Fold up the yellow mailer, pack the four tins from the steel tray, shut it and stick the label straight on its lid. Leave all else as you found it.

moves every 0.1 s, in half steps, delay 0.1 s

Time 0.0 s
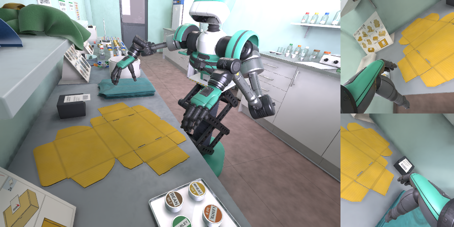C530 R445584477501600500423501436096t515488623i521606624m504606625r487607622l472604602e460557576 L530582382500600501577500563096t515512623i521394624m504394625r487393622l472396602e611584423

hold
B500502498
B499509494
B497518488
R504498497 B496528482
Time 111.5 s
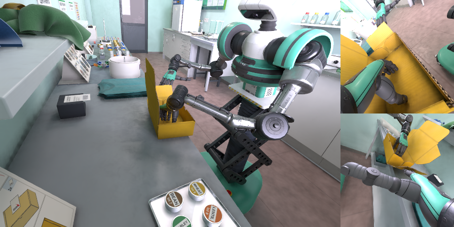C530 R507606505496598483478483404096t622501532i526641601m504653603r482644597l461622587e590580564 L509612421497600501527501404077t515500624i521407625m504407625r488406622l472407608e591578373

R457480469488466501500m500501499
R464488465488466501500
R468490464488468499500
R473492460488470499500 Lm499489501
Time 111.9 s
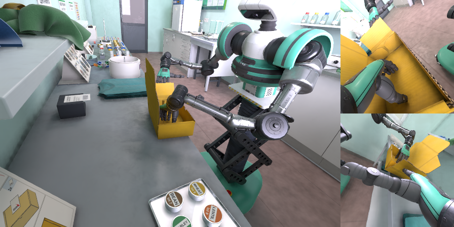C530 R500602499500597476502476403096t622501532i526642600m504652604r482644597l461622587e573578563 L509612421497600500527501404077t515499625i521407625m504407625r488406622l472407608e591578373

R475494459488470499500 Lt500499500
R477496455488470499500
R481498455490474497500
R487500470494484499500
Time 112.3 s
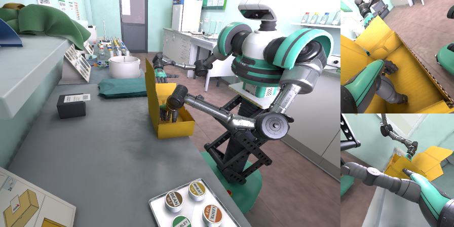C530 R496600490507595469522468408096t622501532i526642600m504652604r482645597l461622587e560578556 L509612421497600500527501404077t515499625i521407625m504407625r488406622l472407608e591578373

hold
hold
Lm499488501
hold
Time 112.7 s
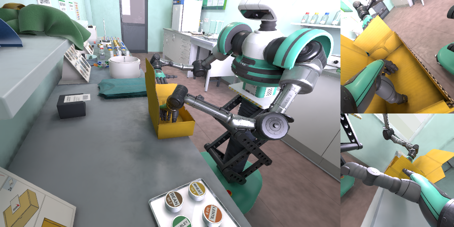C530 R495600488509594467526466410096t622501532i526642600m504652603r482645597l461622587e556578552 L509612421497600500527501404077t515499625i521407625m504407625r488406622l472407608e591578373

hold
R496504500500500498500
R494506499
hold
Lt500500499
R496502500 Lt500500499
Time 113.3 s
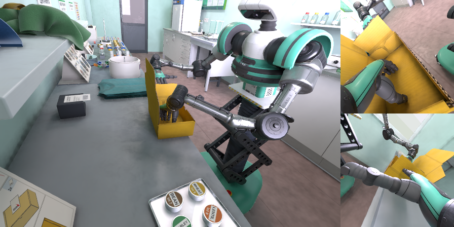C530 R495600488509594467526466410096t622501532i526642600m505653602r482645597l461622587e556578552 L509612421497600500527501404077t515499625i521407625m504407625r488406622l472407608e591578373

Lt499500500
Rt499498504i500499500 Lt500500501m499488501
Rt490489531i499492508m500494506r501498502l500500499
Rt470483559i497481516m500484513r502490510l501498503 Lm499488501
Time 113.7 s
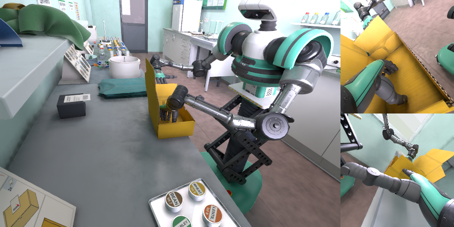C530 R495600488509594467526466410096t622500533i526641600m505653602r482645597l461622587e556578552 L509612421497600501527501404078t515500624i521407625m504407625r488406622l472407608e591578373

Rt442485569i496474518m499466520r504478517l505492508
Rt417496556i496475514m499464515r504476517l508490509 L502528498
Rt430504530m500479507r503476513l508490509
Rm500487502r502485507l506493506
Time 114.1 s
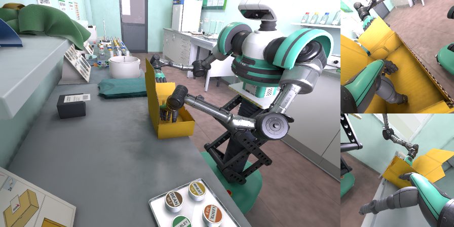C530 R495600488509594467526466410096t561481612i522613621m504619623r486623615l465614595e556578552 L509612421497600501527501404078t515500624i521407625m504405626r488406622l472407608e591578373

Rr501489504
Rt492502501m500495501r500496501l502496503 Lm500491500
Rt494505501i500494501m500496500r500496500l501496503 Lm500492500
R497494496492500497500t496510501i500488501m500492500r500493500l501493504
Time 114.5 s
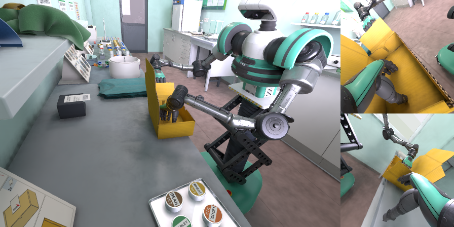C530 R495600488509594467526466410096t519488623i521606624m504606625r488606622l471606601e556578552 L509612421497600501527501404079t515500624i521407625m504404626r488406622l472407608e591578373

R495484491484500496500t498514501i500486501m500488500r500488500l501491505 Lm500494500
R493478487479500493500t499514500i500488500m500488500r500488500l500490505 Lm500495501
R494476485479500493500t500512500i500488500m500488500r500489500l500490504 Lm500496501
R496476483479500493500t500512500i500489500m500488500r500488500l500490502 Lm500497501
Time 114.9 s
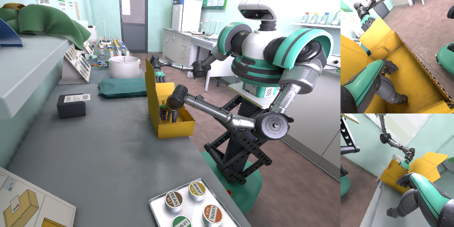C530 R495597486512590459525457413073t515503624i521590626m504593625r488594622l472596607e556579551 L509612421497600500527501404080t515500624i521407625m504403625r488406622l472407608e591578373

R496476479479500493500t500513500i500488500m500488500r500488500l500489501 Lm500498501
R497476475481502494500i500495500m500489500r500488500l500488500
R500478470481502494500t500503500i500495500m500495500r500495500l500495500 Lm500499501
R505484462486500496500t500502500m500497500r500495500l500496500 Lm500499502
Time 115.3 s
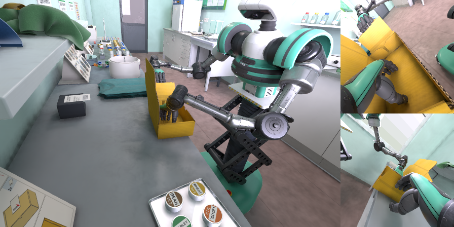C530 R494592482515583446523444420044t515518624i521576626m504577625r488579622l472580609e556581547 L509612421497600500527501404080t515500624i521407625m504403625r488406622l472407608e591578374

R509488457490500497500t500503500i500496500 Lm500500502
R510492451494500497500t501513498i500493499m500496499r500498500 Lt499498500m500501502
R513496445496500498500t500501500i500501500m500501500
R513498445496500500500t500497500 Lm500501501
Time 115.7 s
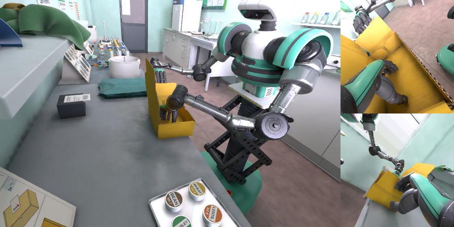C530 R497588473517578439521437425034t515523624i521571625m504572625r488574622l472577609e556584543 L509612421497600501527501404080t515501624i521407625m504404625r488406622l472407608e591578374

R510500447 Lm500502501
R510512451496500500500m500502501 Lt499497500
R509524455m500502501 Lm500503502
R509540463506500501500 Lt500496501
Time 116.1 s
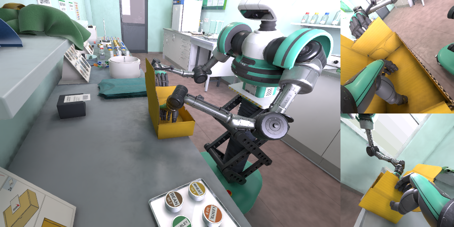C530 R499588463517576438521435427038t515520624i521573625m504574625r488574622l472576609e557586539 L509612422497600501527501404081t515501624i521407625m504404625r488406622l472407608e591578374

R506552468518500504500i501501500m500499499 Lm500504502
R503550478529500508500 Lt500495501
R500538484535500508500 Lm501505501
R499524488539500511500i500499500m500496500
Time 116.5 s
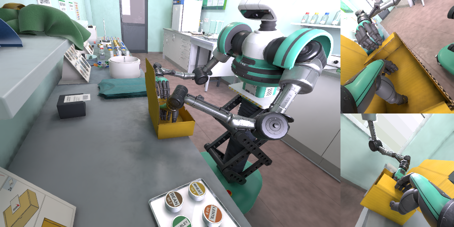C530 R501597457515582445523443421040t515520624i521574625m504577625r488574622l472576609e557587537 L509612422497600501527502404081t515501624i521407625m503404625r488406622l472407608e591578374

R499516488537500511500
R499512490537502511500 Lt500494500m501506501
R499510490537502509500
R499508492535500508500 Lt500493501m501507502
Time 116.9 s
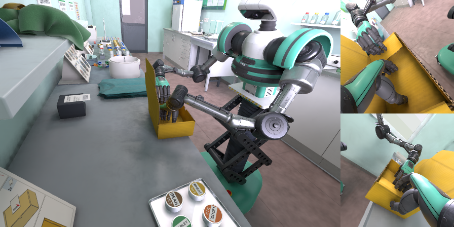C530 R502600455509594468526467409038t515520624i521574625m504574625r488574622l472576609e552584538 L509612422497600501527501404081t515501624i521407625m504404625r488406622l472407608e591578374

R499508494533500508500
R499510494531500510500 Lm501508501
R499516494529500508500
R499532494520500504500 Lt499492501m501509501
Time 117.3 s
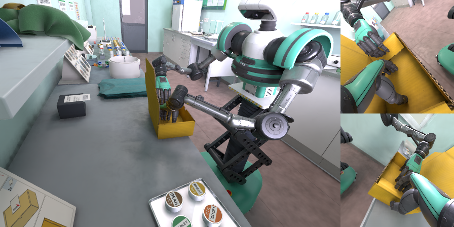C530 R502602455502600491527491404038t515520624i521573625m504574625r488574622l472576609e547580537 L509612422497600501527502404081t515501624i521407625m504404625r488406622l472407608e591578374

R497544496 L503528494
R498536498 Lm501510501
R498518498i499500500
Lt499491501
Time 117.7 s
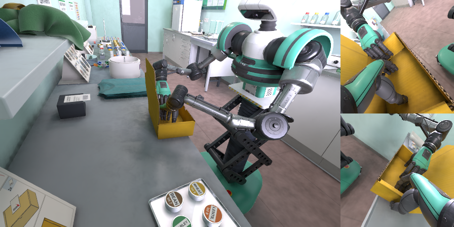C530 R502608455500600500527500404038t515520624i521574625m504573625r488574622l472576609e546580536 L509612422497600501527501404081t515501624i521407625m504404625r488406622l472407608e591578374

Lm501511501
Rt500501500r500497500l500498500 Lt499490501
R496504502t500507500i501500500r500492500l500492500
R496504503t500511500r500488500l500488500 Lm500512501
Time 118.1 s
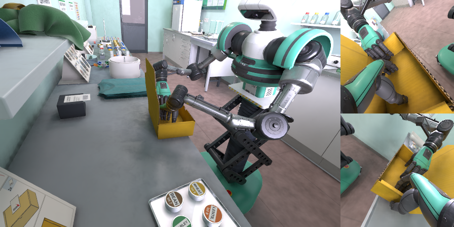C530 R502608455500600500527500404038t515520624i520574625m504573625r488572622l472575609e547580536 L508612422497600501527501404081t515501624i521407625m504404625r488406622l472407608e591578374

R495504505t500503500i500497500m500498500r500499499l501497500 Lt499489501
R495504505t501513497i500491499m500496499r500498499 Lm501513501
R493506507t502524492i499486497m500493498 Lt499488501
R493506507t503527490i499485496m500492497r500495499l500501500
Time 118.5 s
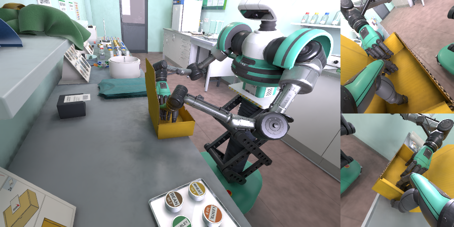C530 R502609456500600500527500404027t515528624i521570625m504571625r488569622l473570609e547580536 L509612422497600501527501404081t515501624i521407625m504405625r488406622l472407608e591578374

R495504505t503526490i499483495m500490498r500495499l500499500 Lm501514500
R495504505l500496500
R493506507i500483495r500495499l500495500 Lt499487500
R493506509t503524491i500482495m501490497l500496500
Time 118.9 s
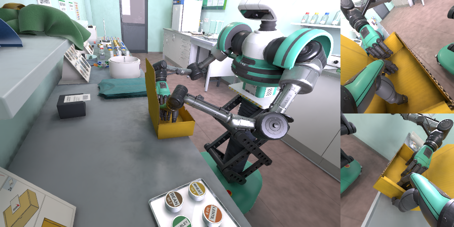C530 R501609457500600499527499404019t515533622i520567625m503567625r487567622l473567609e547580537 L509612421497600500527501404077t515500624i521407625m505409625r488406622l472407608e591578374

R493508511m501490497r501495499l500497500 Lm500509501
R493508509
Rt502520492i499484495m500491498r500495499l500497500 Lm500508501
R496506503 Lt500489501
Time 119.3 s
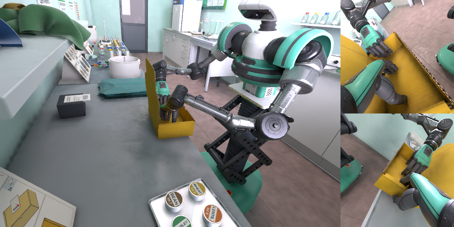C530 R501610459500600499527499404007t516540621i521561624m504562623r488563621l473563609e548580538 L509612421497600501527501404076t515499624i521407625m504409625r488406622l472407608e591578374

Rt501518493i500486495m500493498l500497500 Lm500507501
Ri500485495m501492498 Lm500506501
Lm500506502
Rt502519492i499484495m500491497r501497499l500497499 Lt500489501m499505502
R496502500
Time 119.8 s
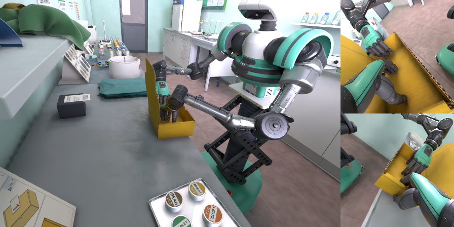C530 R500610459500600500527500404004t516541622i521559624m505560624r487561621l472561610e548580538 L509612421497600500527501404076t515499624i521407625m504409625r488406622l472407608e591578374

Lt500490501m499504501
Rt502521490i499484493m501490496l501499500
Lm500503501
Rt501519492i499485494m501491497 Lt500491501
Rt500509497i499493498m500496499r500499500l500499500 Lm500502502
Rt499500500i500501500m499500500r500501500l499500500
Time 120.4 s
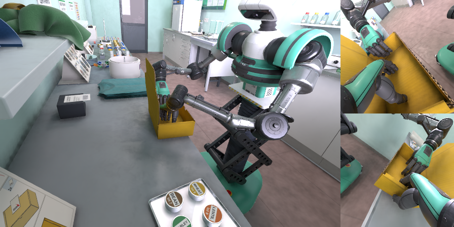C530 R501609459500600500527500404004t516540622i522559625m505559625r488560620l473560609e547580538 L509612421498600500527501404075t515498625i521407625m504409625r488406622l472407608e591578374

Rt500499500i500501500m499501500l499501500
Rt500499500i500502500m500502500r500502500l500502500 Lt500492501m499501502
Rt500498500i500502500m500502499r500503500l500502500
Rt500496500i500503500m500504499r500504500l500504500 Lt501493501m499500502
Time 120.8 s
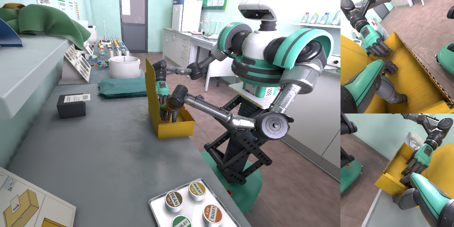C530 R500610459500600500527500404008t516538622i521562625m504562625r488562621l472562610e547580538 L509612421497600500527501404075t515498625i521407625m504409625r488406622l472407608e591578374

Ri500503500 Lm499499501
Rr500499500
Rt500497501r500499500l500504500 Lm499498501
Rt500495501m500500501r500500501 Lt501494500
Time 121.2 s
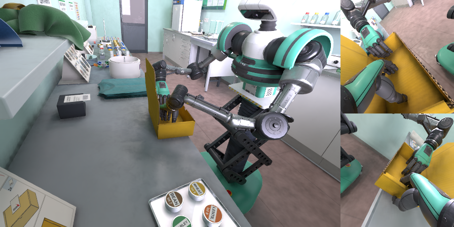C530 R500610459500600500527500404015t515535622i521565625m504565624r488565621l472566610e547580538 L509612421498600500527501404075t515498625i521407625m504409625r488406622l472407608e591578374

R496498498497500508500t500495501i500501500r499502501 Lm499497501
R492494497494500519500t500496501m500500501
R490492499490500529500t500497501
R488492499490500533500m500501500 Lt501495501m499496502
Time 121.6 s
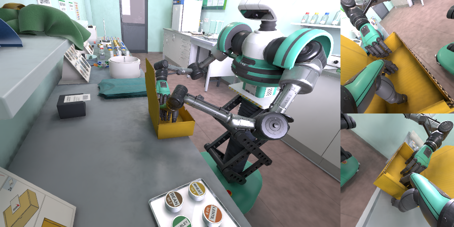C530 R499609459491600497527499404022t515529624i521566625m504566625r487566622l472569610e549580540 L509612421498600500527501404075t515498624i521407625m504408625r488406622l472407608e591578374

R486494496490498535500
R484496496488498537500
R482500496488498537500 Lt501496500
R482502496488500537500 Lm499495501
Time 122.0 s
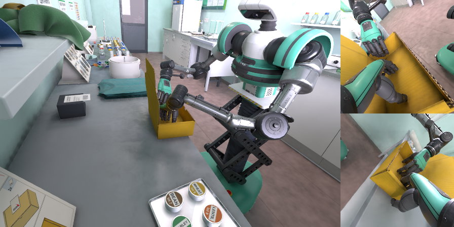C530 R496607458466594488528498404023t515528624i521566625m504567625r487566622l472569610e554581546 L509612421498600500527501404075t515498625i521407625m504409625r488406622l472407608e591578374

R480504496488498537500 Lt501497500m499494501
R480506496488498537500
R480506496488498535500
R482506496488498531500 Lm499494501
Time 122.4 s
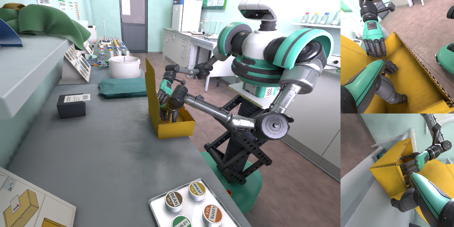C530 R492607457444580480529497404023t515528624i521566625m504567625r487566622l472569610e561582550 L509612421498600500527501404075t515498624i521407625m504408625r488406622l472407608e591578373

R486504496491498521500 Lt501498501m498493502
hold
hold
Lt502499500m499492501
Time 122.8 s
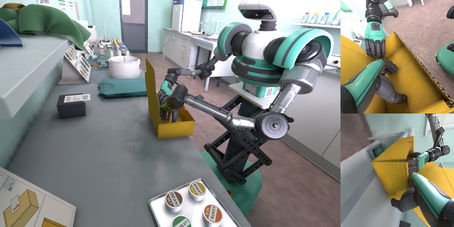C530 R490607456434572476531496405023t515528624i521566625m504567625r487566622l472569610e565583552 L509612421497600500527501404075t515498625i521407625m504409625r488406622l472407608e591578373

Rt500501500i500499500m500499500r500499500l500498500
Rt500505500i500496500m500495500r500495500l500494500 Lt502500500m498491501
Ri500496500 Lm498491501
Rt500504500i500495500m500495500r500495500l500495500 Lm498490501
Rt500504500i500495500m500499500r500499500
Rt500504499i499498499m501498499r500498499l500497500 Lt502501500
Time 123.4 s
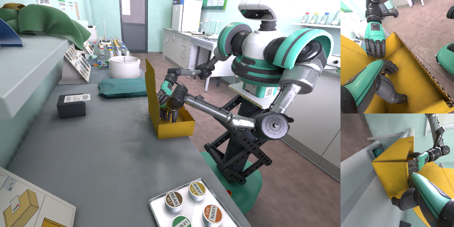C530 R490607456435572476531496405015t515532624i521562626m504562626r487562622l472563610e565583552 L509612421497600500527501404075t515498624i521407625m504408625r488406622l472407608e591578373

Rt501513495i499494497m501496498r501497499 Lm498490501
R494508499t502520491i499489495m500494497l501497499 Lt502502500m498489501
R494512501t502518492i500489496m500494497r501497499
R496516502t503521490i499487495m500493497r500496499l501497499
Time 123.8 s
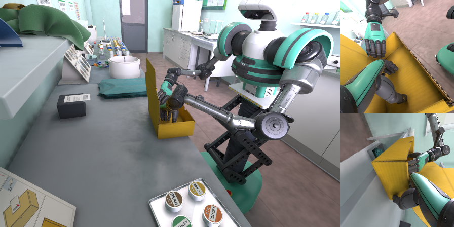C530 R490607456434572476531496405005t516540622i521560624m504560625r488560621l472560609e565583552 L509612421497600500527501404075t515498624i521407625m504408625r488406622l472407608e591578373

R496520502t503521490l500498500 Lt502503500m498488501
R496524502t503522490i499486495m501492497
R496528502t504521490 Lt502504500
R496528502t504520491i500487496m500493498l502497499
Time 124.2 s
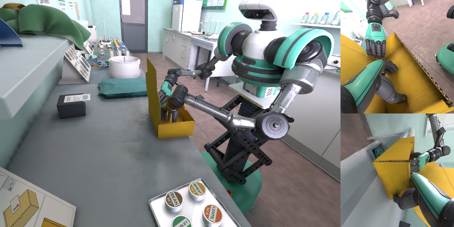C530 R490607456434571475531496405004t515541622i520559624m504560624r487560621l471560610e565583552 L509612421497600500527501404076t514498624i521407625m503408625r488406622l472407608e591578374

R496530502 Lt503504500m499488500
R494532501t504519492i501488496m500494498 Lt503505500
R494532501t504517493i501489496l502498499 Lm500489500
Rt504516494i500490497
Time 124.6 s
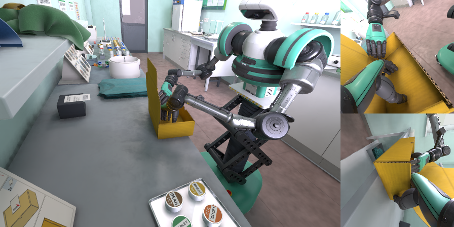C530 R490608456433570475531495405004t513541622i520559624m503560625r487560622l471560609e566583553 L509612421497600500527501404078t514499625i521407625m503403625r488406622l472407608e591578374

R494532501t504515494i500491497m501495498 Lm501492500
R494532501t504514495r501497499l502499500 Lt502499500i500502500m501499500
R494532501 Lt501493500i500505501m501502500
R494532501 Lt501491500i499505501m501504500
R494532501 Lt501492501
Lt501494501i500503501
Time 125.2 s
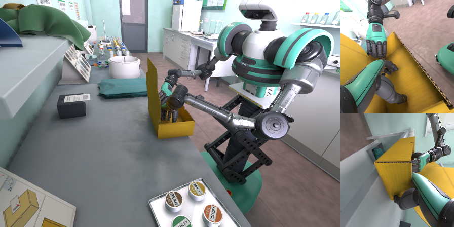C530 R490608456434571475531495405004t512540622i521559625m504560625r488560621l472561609e566584552 L509612421497600500527501404078t514498624i521407625m503403625r488406622l472407608e591578374

R494532501 Lt501496501i500502501
Lt502498500i500501500m500501500
Lt502497500
R494532501 Li500502500
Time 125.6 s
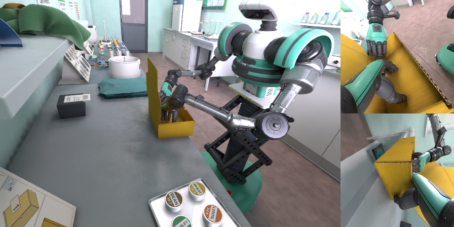C530 R490608456434571475531495405004t512540622i521559625m504559625r488560621l472560609e566584552 L509612421498600500527501404077t514498625i521407626m504406625r488406622l472407608e591578374

hold
Lt501498501i500501501
L498530498t501499501
R494532501 Li501500500m500500501
hold
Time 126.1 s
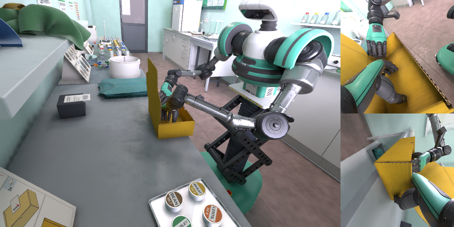C530 R490609456434571475530495405004t512540622i521559625m504559624r488560621l472560609e566584552 L509612421498600500527501404077t514498625i520408626m504405625r488406622l472407608e591578374

Lt502494500i500502500m500502500
Lt502492500i500503500
Lt501493500i500502500
R494528501t505513495i499492497r500498499 L501516494t501495501
R496522503 L501494492498498496500t501497501i500501501m500501501
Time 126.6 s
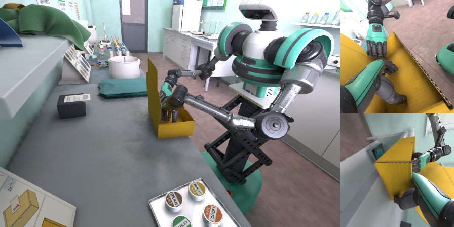C530 R490609456434571475530495405004t512540622i521559625m504559624r488560621l472560609e566584552 L509612422498600500527501404077t514499624i521408625m504405625r488406622l472407608e591578374

R498516504t505512496m500496499 L499472490500496498500
R498510504i500493498 L499448488502492500500t501503500i501498500
R500510504 L502440482502488500500
L503444476502486500500
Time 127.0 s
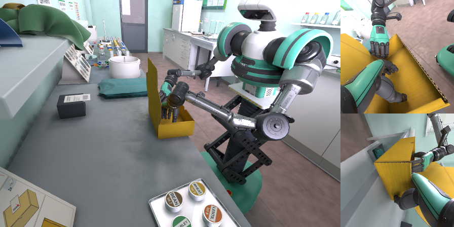C530 R490608456435572476531496405005t512540622i520559625m504560625r488560621l472560609e566583553 L509607420499600500530501404074t514497625i521408626m504406626r488406622l472407608e591577372

R500510502i500491497m500495498r500499500l500499500 L502468484
Rt504511496
Ri500492497
R498500502500500500500t504510496r500498499 L498500500
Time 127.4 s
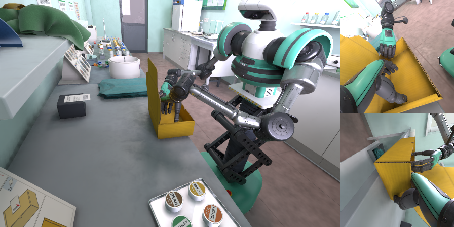C530 R490608456435572476531496405005t512540622i521559625m504560625r488561622l472560609e566583553 L510599416498600501536502407077t514499625i521406626m504406626r488406622l472407608e592576369

hold
L500500500
hold
R502502498
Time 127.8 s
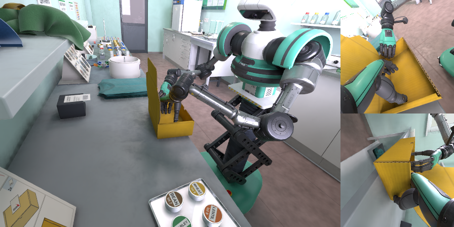C530 R490608456435572476531496405005t513539622i521559625m504559625r488560621l473560609e565583553 L510599416498600501535502406077t514499625i521406626m504406626r488406622l472407608e592575369

Rt502512496l500499500 L500500500
L500484496500498500500
R500502500 L501462490502494500500
R492502497 L505450478502486502500
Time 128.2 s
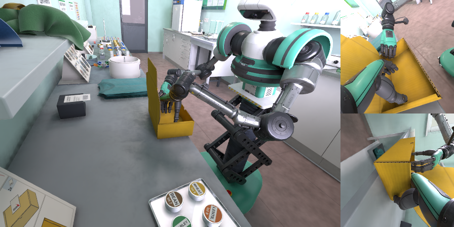C530 R490608456435572476531496405005t513539622i521559625m504559625r487560621l472560610e566583553 L510597416498600501536502407077t514499625i521406626m504406626r488406622l472407608e592575369

R483502492500498500500 L508452467502480502500
R475502487500496500500 L509460457504476502500
R473502487500496500500 L510468451506472503500
R471502486500496500500t502511496i499493498r500499500l500498499 L510476449506470503500
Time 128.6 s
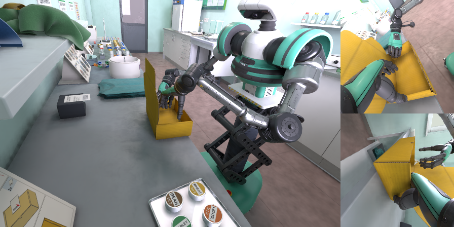C530 R487608454435572475532496405005t513539622i521559625m504559625r487560621l472560610e563583551 L511587409496600503549504413077t514499625i521406626m504406626r488406622l472407608e595573365

R471502486500496500500 L510482447504468502500
R469502486500496500500 L510486447504468502500
R470502484498496500500l501499500 L510490447504470502500
R469502486 L510492451506472503500
